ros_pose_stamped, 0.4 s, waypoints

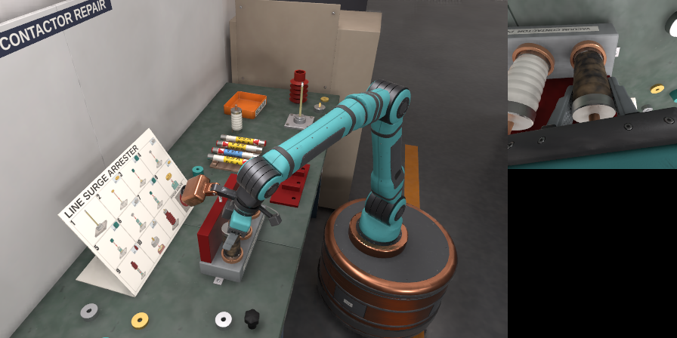R 703 492 122, 36 -3 -93, 10 100 0, 48. Camera 642 1196 878, -1 -80 -60, -100 2 -1
pose: {position: {x: 0.7027, y: 0.4923, z: 0.1221}, orientation: {x: 0.047, y: 0.981, z: -0.008, w: 0.186}}
gripper: {position: 0.0475}

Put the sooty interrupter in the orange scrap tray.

pose: {position: {x: 0.7022, y: 0.4906, z: 0.1654}, orientation: {x: 0.047, y: 0.982, z: -0.009, w: 0.185}}
gripper: {position: 0.0375}
